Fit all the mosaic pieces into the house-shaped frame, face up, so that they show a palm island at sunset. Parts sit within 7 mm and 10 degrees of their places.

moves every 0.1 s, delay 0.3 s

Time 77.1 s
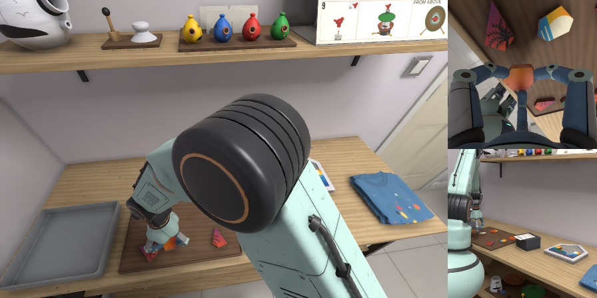C545 R459659305500600500575500567044t500468634i525514633m474514633e508530277 E492545

R556497536500483499500
R555501535500483499500
R556501536500482499500
R557500536500482500500
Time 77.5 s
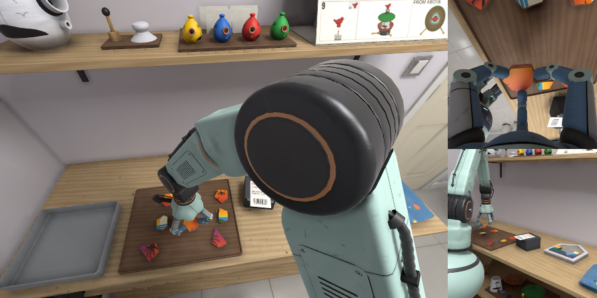C545 R478649317499600500559500581044t500468634i525514633m474514633e522523278 E492545

R557500536500482500500
R556500535501482499500
R556501536501482499500i488496495m512495494
R556501536501483499500
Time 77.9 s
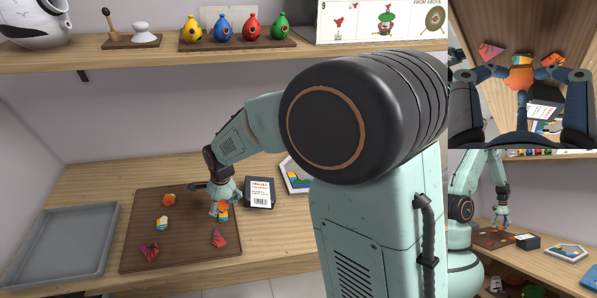C545 R503650333499600499536501593044t500468634i525514633m474514633e533523283 E492545

R556500536501483499500
R556500536500483499500
R556501536500482499500
R556501536501482500500
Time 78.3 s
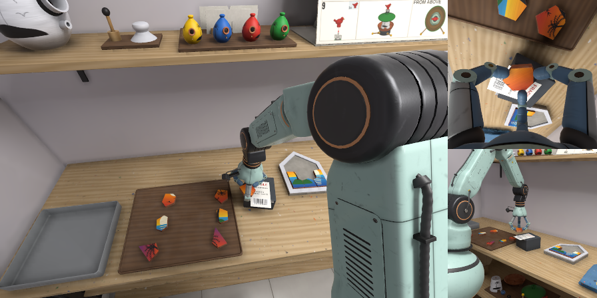C545 R527650348499600500511500599044t500468634i525514633m475515633e542525290 E492545

R556500536501482500500
R557501536501482499500
R556502536501482499500i490493494m509494495
R555505535501483499500
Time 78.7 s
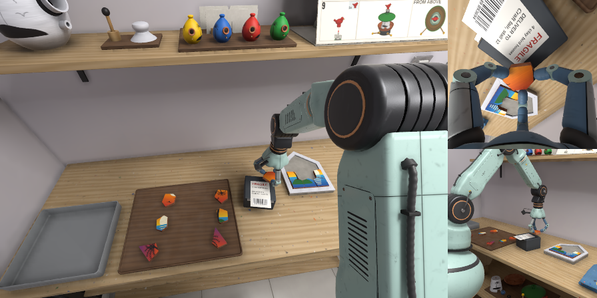C545 R552650363499600499484500599044t500468635i524515633m476515632e552531298 E492545

R553510534501484499500
R546517529500486500500
R537523524500488500500
R524525516501492499500
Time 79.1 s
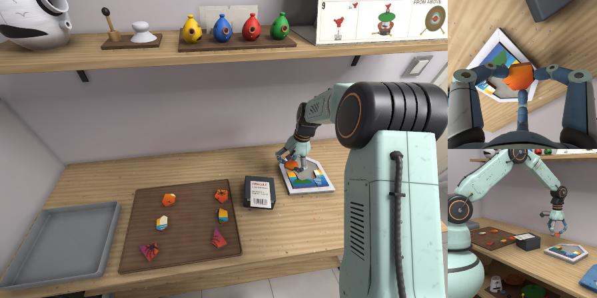C545 R576650379500600500459500591044t500467635i525515633m476515632e563541307 E492545

R513524508501496499500
R504518503
R501513501
hold
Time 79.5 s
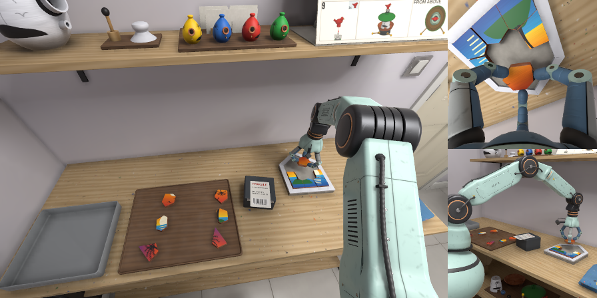C545 R593659389500600499444501583044t500467635i525515633m476515632e572557315 E492545

R499502500
hold
hold
hold
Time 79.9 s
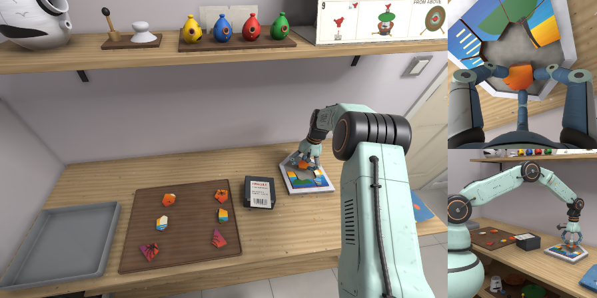C545 R594665390500600499443500582044t500467635i525515633m476515632e573561317 E492545

hold
R500500500499502501500i490493494
R500501500498504501500
R500501499497505501500
R500501500
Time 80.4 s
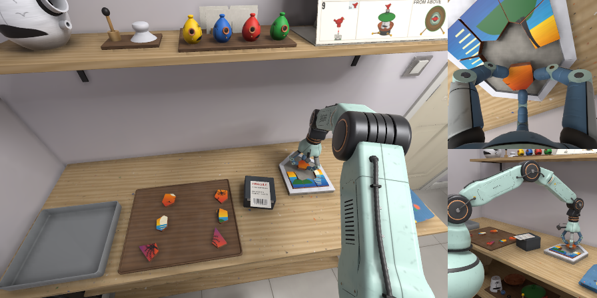C545 R594665390500600499443500582044t500467635i525515633m476515632e573561317 E492545

R501503500499501500500
R500505500
R500505500
R500505500i490492493m508494495
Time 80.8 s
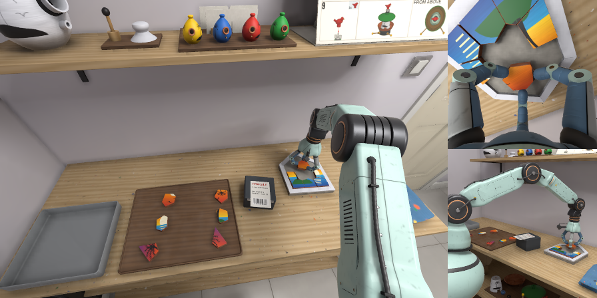C545 R594666390499600497448502585044t500467635i525514633m476514632e573563318 E492545

R500505500
R500505500
R500504500
R500503500
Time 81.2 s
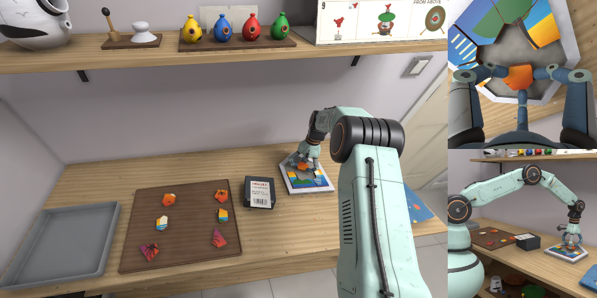C545 R594668390499600496448503585044t500467635i525514633m476514632e574564319 E492545

hold
Ri491494495m507494496
hold
hold
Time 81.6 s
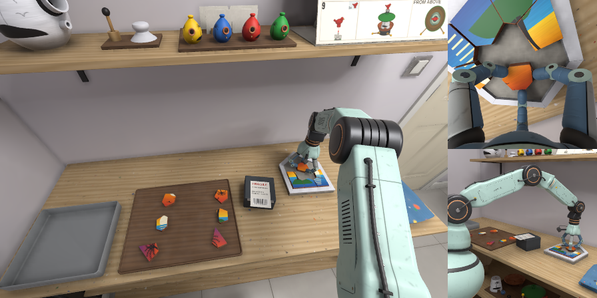C545 R594669390499600496448503585044t500466635i525513632m476514632e574565319 E492545

hold
R500502500t500504498i495497497m504497498
Rt500500501i499500500m501500500
Rt500497503i502501500m498501500
hold
Rt500498502
hold
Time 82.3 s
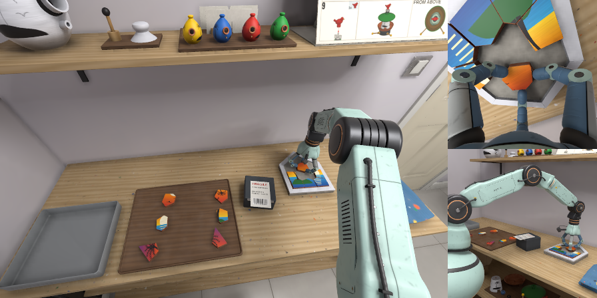C545 R594669390499600496448503585044t500466635i525513632m476514632e574565319 E492545

R500496499t500503497i502502501m497502501
R500489500
R499479500t500503497m498502502
R497470499500499500500i501501501m499501501
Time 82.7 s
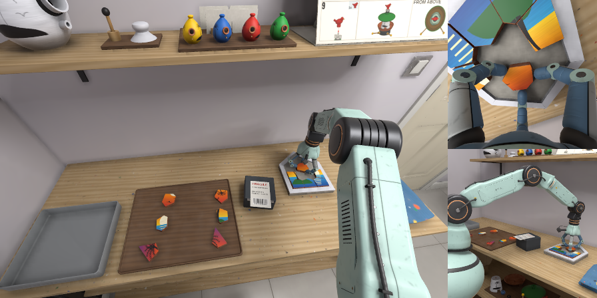C545 R594670390499600496448503585048t500464638i526514632m474515632e574566319 E492545

R490464496500497500500t500497504i505503507m495503507
R479463492500493501500t500495505m495502506
R466467487500488501500
R454476482500484500500
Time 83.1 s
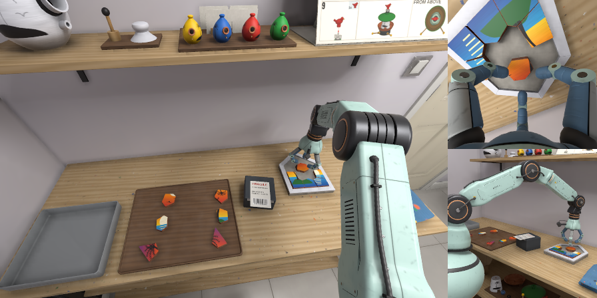C545 R593659389499600496447502585050t500467634i528516633m472517634e573560317 E492545

R445484479501481500500
R441493478501480501500
R440499477500479501500
R440501477500479500500
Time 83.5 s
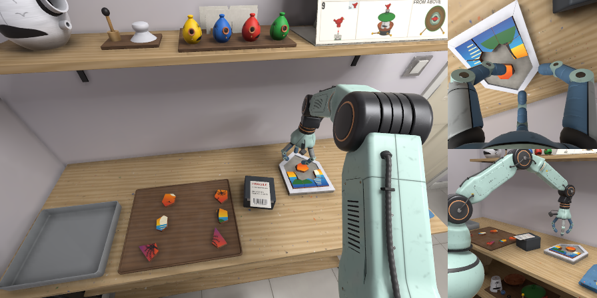C545 R576647383499600497431502572060t500462639i533519640m467519639e565546310 E492545

R439500477500479500500
R440499477500479501500
R440500476500479501500
R440500476501479501500
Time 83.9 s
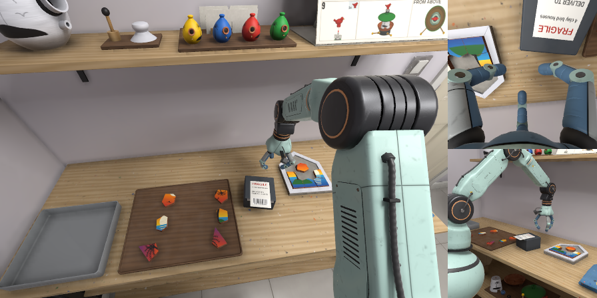C545 R550646373500600498412501547060t500462639i533519640m467519639e553536303 E492545

R441503477501479501500
R441508477500479500500
R446516479500481500500
R455524483500485501500
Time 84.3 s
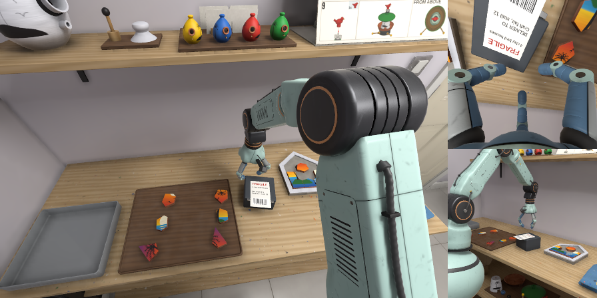C545 R524646363500600500402500517060t500462639i533519640m467519639e542531297 E492545

R468528488500489501500
R480529492500493501500
R490526496
R497519499500499500500
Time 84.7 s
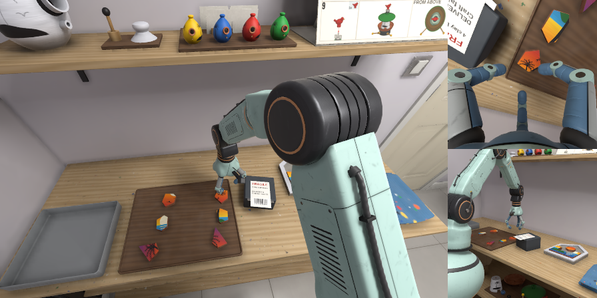C545 R503654354500600500400500491060t500462639i533519640m467519640e531533296 E492545

R500511500
hold
hold
hold
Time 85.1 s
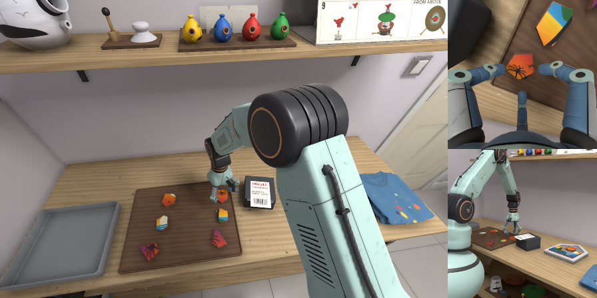C545 R499664353500600500401500486060t500462639i533519640m467519640e526539300 E492545

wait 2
R501503500500501500500
R501507500500502500500
R501512500500502500500
R501515500500502500500
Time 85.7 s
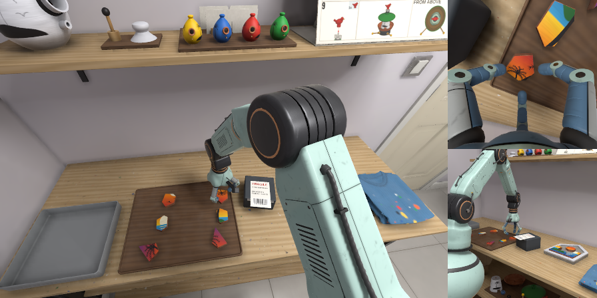C545 R499665353500600500401500487060t500462639i533519640m467519639e526539300 E492545

R501515500
R500513500500501500500
R500509500
R500505501
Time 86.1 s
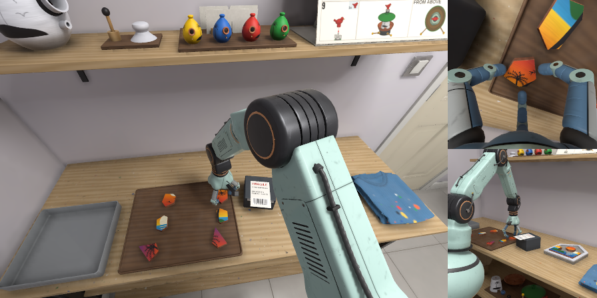C545 R499670353500600500401500490060t500462639i533519640m467519640e525542302 E492545

hold
hold
hold
Rt500502497i496498494m505498494
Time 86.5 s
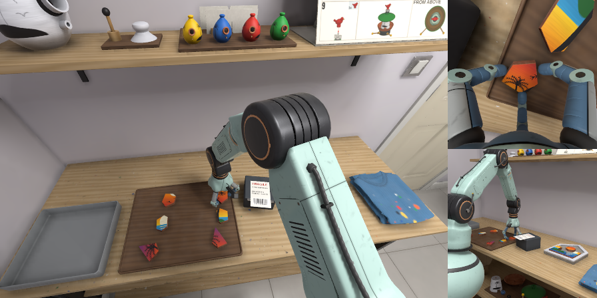C545 R499673353500600500400500490059t500464639i533519640m467519639e525544304 E492545

Rt500503495
Rt500503495i496498494m504498494
Rt500502498i499500500m500500501
Rt500501503i496498500m503498500
Ri495497500m505497500
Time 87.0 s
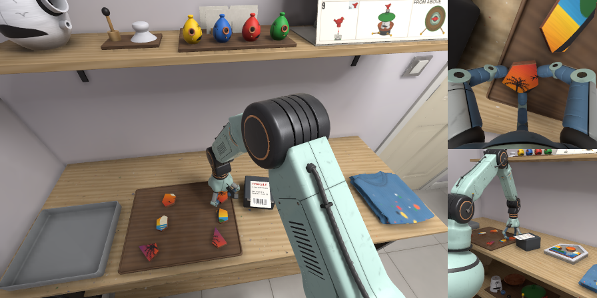C545 R499674353500600500400500490053t500465635i530517635m471517635e524545304 E492545

Rt500502502i494496498m506496497
Rt500504498i495497497
hold
hold
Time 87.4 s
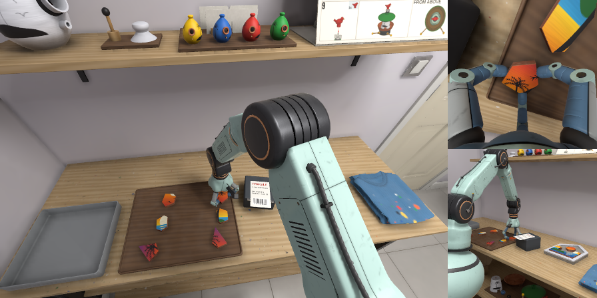C545 R499673353500600500400500490052t500465637i529517635m471517635e525545304 E492545

R500493500
R500485500
R500474500
R500467500
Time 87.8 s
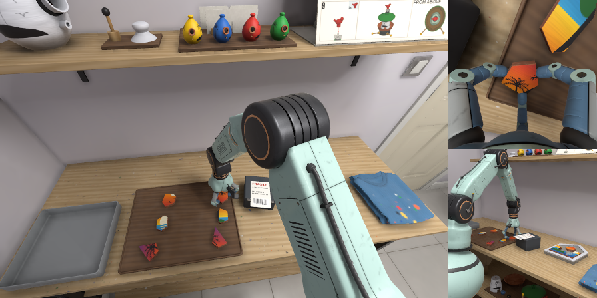C545 R499673353500600500400500490051t500466637i529516634m472516634e525545304 E492545

R501463500500501500500
R503464501500503500500
R508472504500509500500
R514480506500515500500
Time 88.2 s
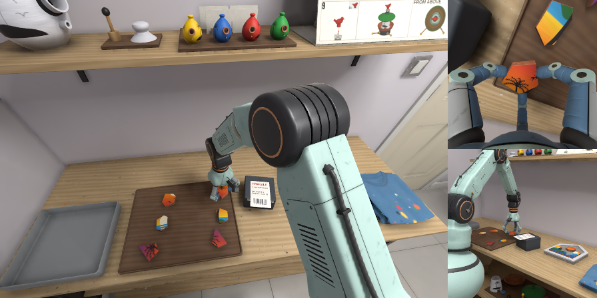C545 R499661353500600500400500490051t500466637i529516634m472516634e527539300 E492545

R521490509500522500500t500504498i496497499
R526497512499528500500
R529500513499531500500
R530500513500533500500
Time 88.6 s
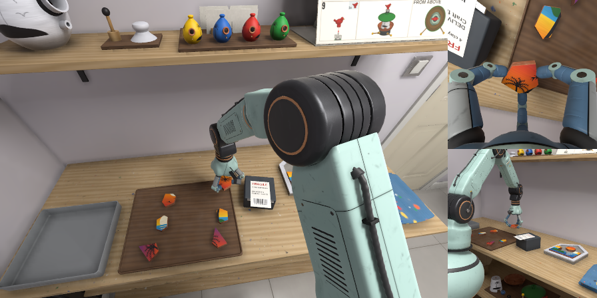C545 R504650355500600500400500507051t500466637i529516634m472516634e531532295 E492545

R531500513500533500500
R531500514500533500500
R531500514500533500500
R531500513500533500500
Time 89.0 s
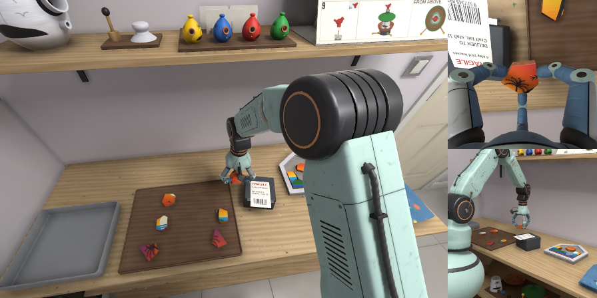C545 R516650360499600500415500553051t500465636i529516635m472516634e536532297 E492545

R530500513499533500500
R531500513499533500500
R531500514500532500500t500505499m503497499
R531500513500533500500
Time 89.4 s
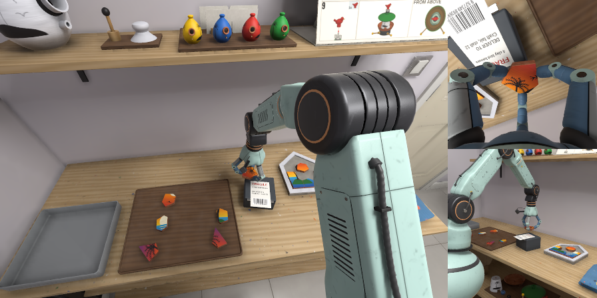C545 R530650366499600500451500587051t500465636i529516635m472516634e542534299 E492545

R531500513499533500500
R531500513499533500500
R531500514499533500500
R530500514500533499500
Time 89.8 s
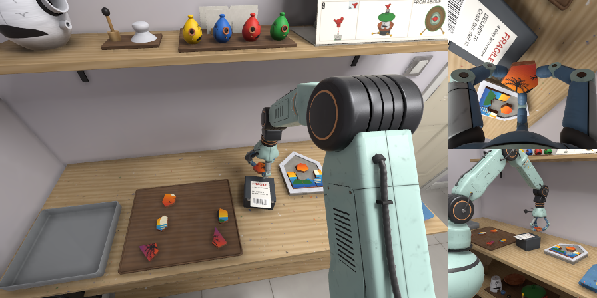C545 R543650372498600500498500600051t500466636i529516635m471516635e548536303 E492545

R531500513499534499500
R531499513499534500500
R531500513499533500500
R530501513499532500500
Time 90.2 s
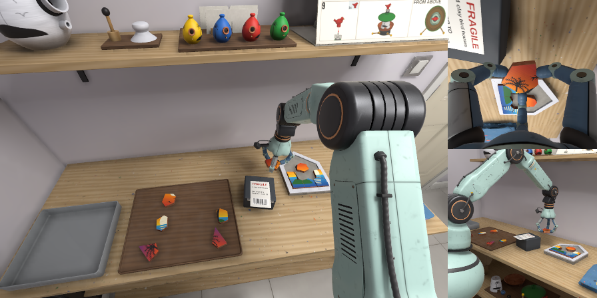C545 R557650378498600499547502588051t500466636i529516635m471516635e554540306 E492545

R529505513499532500500
R529510513500531500500
R526517511500527499500
R520522508499522499500
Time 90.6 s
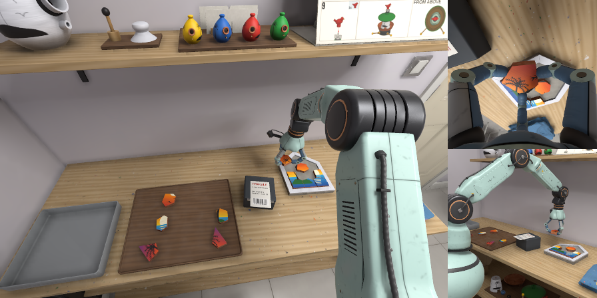C545 R570651384497600499584503555051t500466636i529516635m471516635e561545310 E492545

R513524505499515500500
R507523503500508500500
R503518501
R501513501
